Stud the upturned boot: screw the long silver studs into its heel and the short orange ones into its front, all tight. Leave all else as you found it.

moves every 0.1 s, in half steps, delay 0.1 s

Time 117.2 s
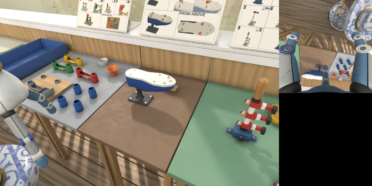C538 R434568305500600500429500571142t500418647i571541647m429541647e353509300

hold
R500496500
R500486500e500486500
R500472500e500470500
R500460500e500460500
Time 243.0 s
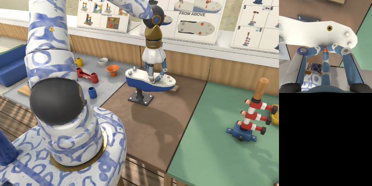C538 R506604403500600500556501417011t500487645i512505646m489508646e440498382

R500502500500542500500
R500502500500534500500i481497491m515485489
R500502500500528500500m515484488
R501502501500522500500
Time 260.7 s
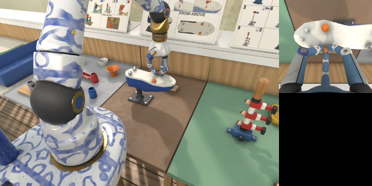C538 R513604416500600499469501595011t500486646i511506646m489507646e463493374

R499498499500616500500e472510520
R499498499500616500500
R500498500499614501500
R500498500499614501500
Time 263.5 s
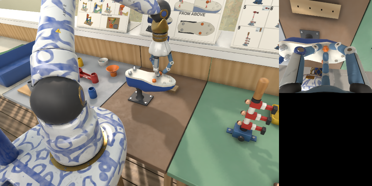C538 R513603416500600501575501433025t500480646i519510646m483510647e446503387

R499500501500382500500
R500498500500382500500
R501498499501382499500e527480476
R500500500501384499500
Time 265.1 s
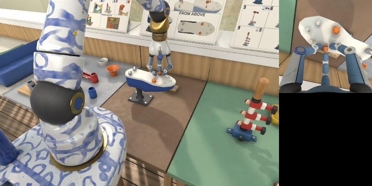C538 R512603416500600499411501546025t500480646i518510646m482510646e467491370

R500502500500428500500t500502500i498499500m502499500
R499502499500458500500t500504500i496498500m504498500
R499502499500484500500t500504500
R500500500t500504500i496498500m504497500
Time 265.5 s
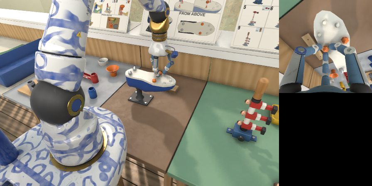C538 R512604416501600499400501492022t500481646i517509646m484510647e471491367

Rt500504500i496498500m504497500
Rt500505500i496498500m504497500
Rt500499500i496498500m500500499
Rt500505497i494497497m507496496
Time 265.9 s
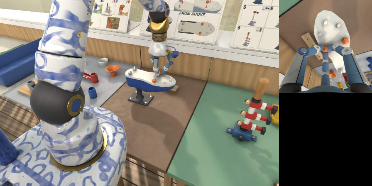C538 R512604416501600499400501491014t500484647i513507647m487508647e471491367

Rt500511494i487493492m514492491
R500500500501508501500
R500500500501530501500
R500498500500554500500m513492493
R500498500500582500500e479502516
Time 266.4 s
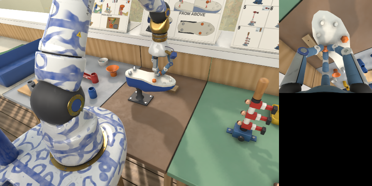C538 R512604416500600500400500506012t500486646i512507646m488507646e471491367

R500500500500604500500t500511495i487492492m514491492
R500498500500612500500t500513493i485491490m516490490
R500498500499616501500t500514493i483490489m518489489
R500500500499614501500
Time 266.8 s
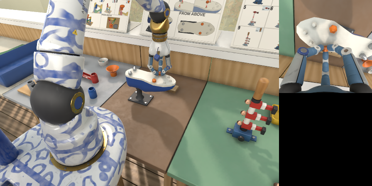C538 R513604416500600499441501581011t500486646i512506646m489507646e465492372

R499498499500614500500e473510521
R499498499500616500500
R499500499499616501500
R500500500500614503500
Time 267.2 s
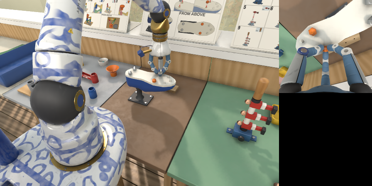C538 R513604416500600499522501598011t500487646i512507646m488507646e460494376

R500498500500616500500e472514523
R499498499500614500500
R499500499499616501500
R500500500499616501500e472520526
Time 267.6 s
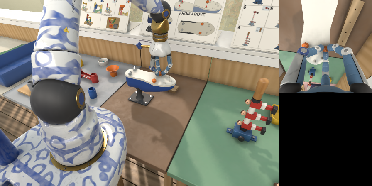C538 R513604416499600500589501546011t500487646i512507646m489507646e454497381

R500500500499616501500
R499500499500616500500
R499500499500616500500e469524523
R500500500499614501500m517488489
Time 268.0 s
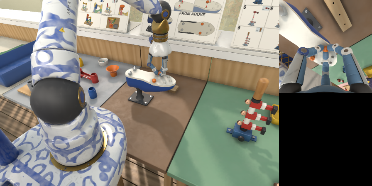C538 R513604416500600501593501462011t500487646i512506646m489507646e448502386

R499500501499614501500
R500500500500614500500e472530526
R500500500500614500500
R500500500499614501500
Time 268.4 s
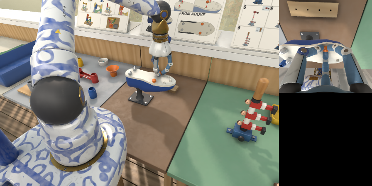C538 R513604416500600501542501409011t500487646i512506646m489507646e444507390

R500500500499612501500
R500500500497594500500e480530520
R500500500500570500500t500510495i487493492m513491492
R500498500500542500500t500504499i495498498m505497498
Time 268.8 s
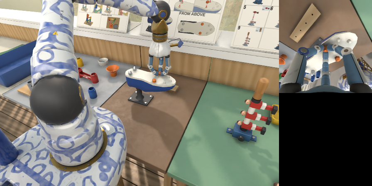C538 R513604416501600501464501407011t500486646i512507646m489507646e439514395

R500496500t500499500i501500500m499500500
R500496500500486500500t500499500
R500496500500458500500t500498499i501501499m499501499
R500496500500424500500t500498499i501501499m498501499e510480487
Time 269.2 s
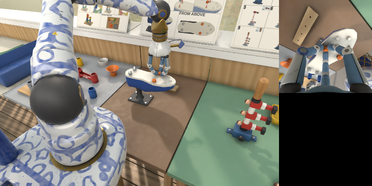C538 R513603416501600501471501404015t500484646i514508646m487508647e439513394

R500498500501398499500t500496500i503502500m497502500
R500500500501386499500t500497500
R501500499501382499500
R500498500501382499500m498501500e525472477
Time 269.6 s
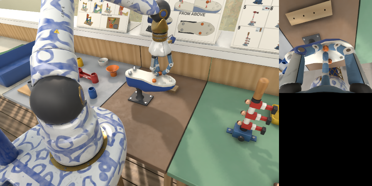C538 R513603416500600501540501408022t500481646i516510646m485509646e442508391

R500498500500384500500t500499500i501500500
R500498500500384500500
R500500500501384499500
R500500500501382499500m499500500e525478477
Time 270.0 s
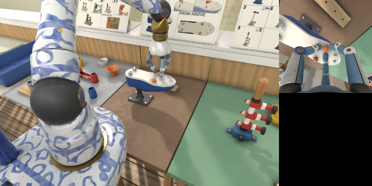C538 R513603416500600501598500482024t500480646i517510646m483510646e450500384

R499498499500382500500i501501500
R500498500500382500500
R503498500501382499500
R500500500501384499500e525486480
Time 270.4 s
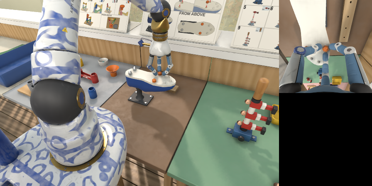C538 R513603416500600500577500564025t500480646i518510646m482510646e456496379

R500500500500382500500
R500500500500384500500
R500500500500384500500
R499498499500384500500e521490481
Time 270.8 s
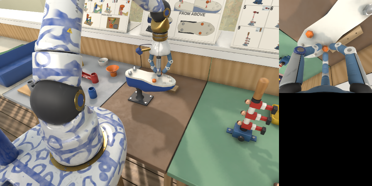C538 R513603416500600499499501600025t500480646i518510646m482510646e461493375

R500498500501384499500
R500500500501382499500
R501500499500382500500
R500500500500384500500
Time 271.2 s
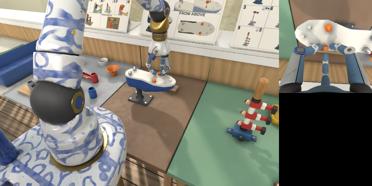C538 R512603416500600499423501564025t500480646i518511646m482510646e466492370

R500502500501386499500e517496486
R499502499501404499500
R499502499500430500500t500502500i498499500m502499500
R500502500500458500500t500504500i496498500m504498500
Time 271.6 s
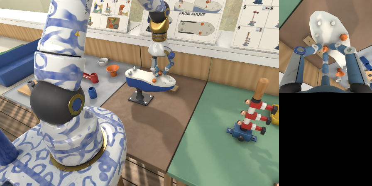C538 R512604416500600500400500498025t500480646i518510646m482510646e470491368

R500502500500482500500m504498500
Rt500504500i496498500m504498500
Rt500504500i496498500m504498500
Rt500499500i496498500m504498500
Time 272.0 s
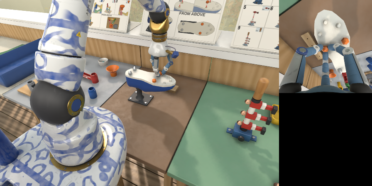C538 R512604416500600500401500490015t500484646i513508647m487508647e470491367

Ri496497500m501500500
Rt500504498i496497497m505497497
R500500500500502500500t500511496i489493493m512493493
R500500500500508500500t500512495i487493492m514492492
R500498500500530500500
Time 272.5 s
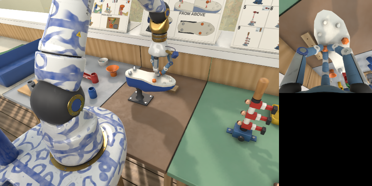C538 R512604416500600500400500491012t500485646i512507646m488507646e470491367

R500498500500556500500
R500498500500582500500
R500498500499602501500t500511495i485492491m515491491
R500498500499614501500t500513494i484491490m516490490e476508521
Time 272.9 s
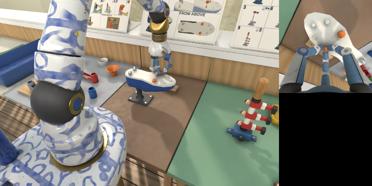C538 R512604416500600499412501548012t500486646i512507646m489507646e467492370

R500498500500616500500t500514493i482490489m518490488
R499498499500616500500
R499498499499616501500
R500498500499616501500e475510523
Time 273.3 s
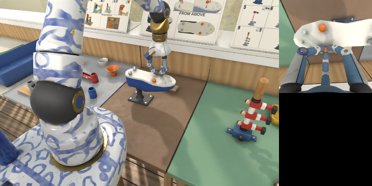C538 R513604416500600499480501598011t500486646i511507646m489507646e462493374

R499498499500614500500
R499498499500614500500
R499498499500614503500e473514521
R500500500500614503500
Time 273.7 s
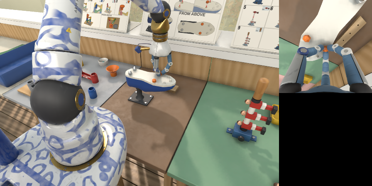C538 R513604416499600500562501579011t500487646i511507646m489507646e457496379

R499498499500614500500
R499498499500616500500
R499500499499614501500e469522526
R500500500499614501500
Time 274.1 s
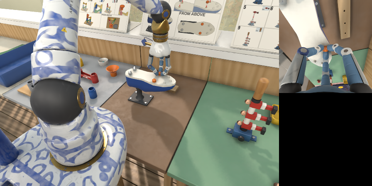C538 R513604416499600501600501505011t500487646i512507646m489507646e451500383

R499500501499614501500
R499500499499616501500
R500500500499614501500e469528526
R500500500497616500500
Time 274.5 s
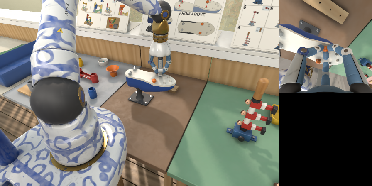C538 R513604416499600501569501428011t500487646i512507646m489507646e445505389

R500500500497616500500
R500500500500616500500
R500500500500610500500e476534521
R500500500499592501500
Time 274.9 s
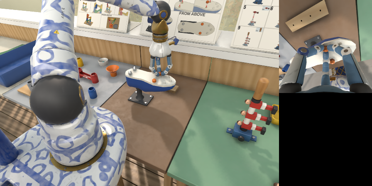C538 R513604416501600501491501400011t500487646i512507646m489507646e440512393

R500500500499570501500t500510495i486493492m514492492
R500498500500542500500t500503499i495497498m505497498
R500496500t500499500i501500500m499500500
R500496500500486500500t500499500i501500500m499500500
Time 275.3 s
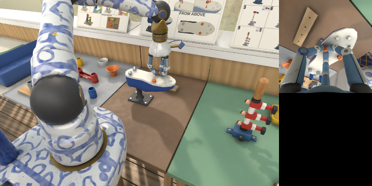C538 R513603416501600501458501409013t500485646i513508647m488508647e438515395

R500496500500458500500t500498499i501501499m499501499
R500496500500424500500t500498499i501501499m499501499e510480487
R500498500501398499500t500496500i503502500m497502500
R500500500501386499500t500498500i503501500
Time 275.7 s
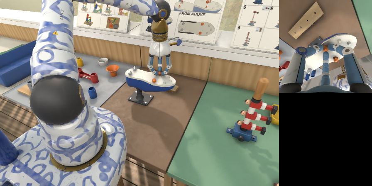C538 R513603416500600501508501400018t500483646i514509646m486509646e441510392

R501500499501382499500m498501500
R500498500501382499500t500499500i502500500m498501500e524472479
R500498500501382499500m498500500
R500498500500382500500t500498501
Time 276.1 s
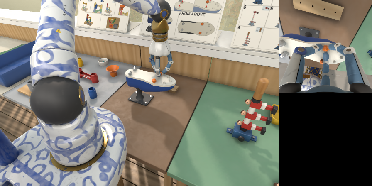C538 R513603416500600501582501443023t500481646i517510646m484510646e446503387

R500500500500384500500
R500500500501384499500
R499498499501384499500e524480479
R501498499501384499500
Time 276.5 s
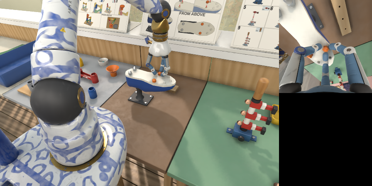C538 R513603416499600500599501516024t500480647i517510647m483510646e451499383

R500500500501384499500
R500500500500384500500
R500498500500382500500
R500498500500384500500e521490481
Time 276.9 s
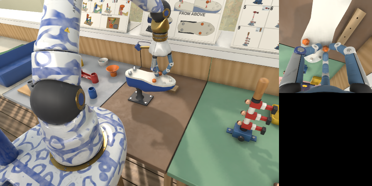C538 R513603416499600500541501591025t500480647i518510647m483510646e459495377

R500500500501384499500
R500500500501382499500
R501498499500384500500
R500498500500384500500
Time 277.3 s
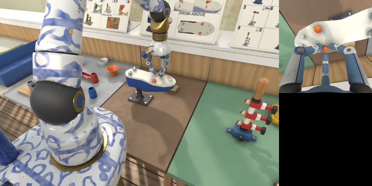C538 R512603416500600499457500590025t500480647i518510647m483510646e464493373

R500500500501382499500
R499502499501386499500e517494486
R500504500500388497500
R500504500499404499500
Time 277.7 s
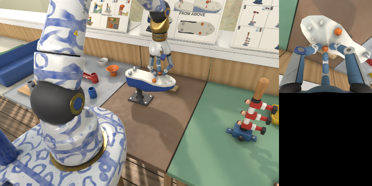C538 R512604416501600500403501525025t500480647i518510647m483510646e468491369

R501504499500430500500t500503500i498499500m502499500
R500502500500458500500t500505500i496498500m504498500
R499502499500482500500t500505500i496498500
Rt500505500i496498500m504497500
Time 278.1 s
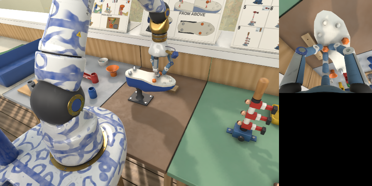C538 R512604416501600499401501490017t500484647i515508646m486509646e470491368

Rt500503500i496498500m504498500
Rt500499500i496498500m504497500
Rt500503498i497498498m503498498
R500502500t500510495i490495494m510494494
R500502500500504500500t500516493i484491490m516491490
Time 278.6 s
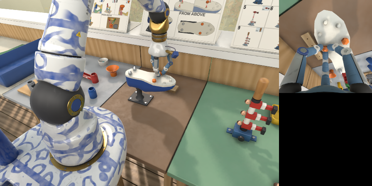C538 R512604416501600500401501490014t500484647i512507647m487507647e470491367

R500500500500508500500t500516492i482490489m518490489
R500500500500528500500i482490489
R500500500500552500500m517489489
R500500500500580500500
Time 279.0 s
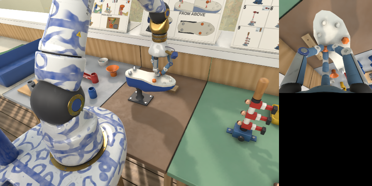C538 R512604416501600499400501505011t500487646i512507646m489507646e469491368

R500500500501600501500e478506517
R500500500500608503500
R500500500499610501500
R500500500499610501500
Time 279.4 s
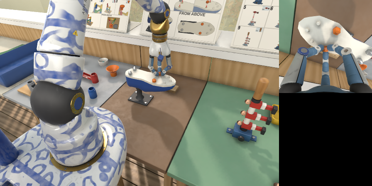C538 R513604416500600499429500570011t500487646i512507646m488507646e465493372

R499500499500610500500
R500500500500610500500e473510521
R500500500499610501500
R500500500499608501500
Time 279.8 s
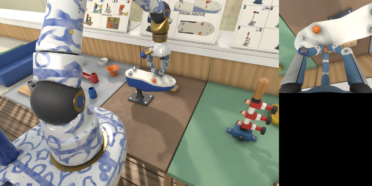C538 R513604416500600499504501600011t500487646i511507646m489507646e460495376

R500500500501610501500
R500500500500610500500e473514521
R500500500499610501500
R500500500499610501500
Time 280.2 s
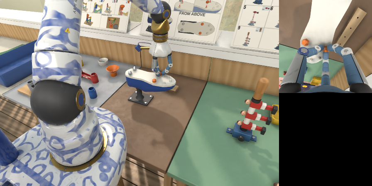C538 R513604416499600500576501565011t500487646i512507646m489507646e455497381

R500502500500610500500e472518523
R499502499500608500500
R500502500499608501500
R500502500500600503500e475524523
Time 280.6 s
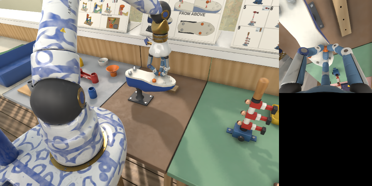C538 R513604416500600500600500499011t500487646i512507646m489507646e450500384

R500502500500592500500
R500502500500582500500
R500502500499574501500
R500502500499562501500m516487489
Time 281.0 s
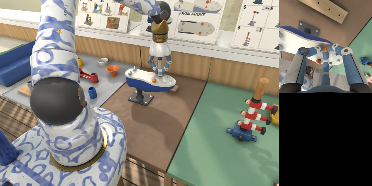C538 R513604416500600501572501431011t500487646i512506646m489508646e445506389

R500502500500550500500
R500502500500542500500i480492489m515486489
R500502500499536501500e492514511
R500502500499528501500i479494488m514485489
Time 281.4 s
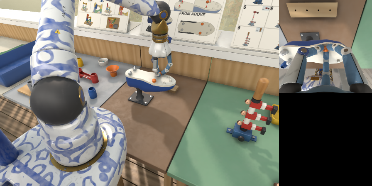C538 R513604416500600501542501409011t500487646i513505646m490509646e443508391

R500502500500522500500
R500502500500516500500
R500502500500508500500i479495488m513484489
R500502500500506500500
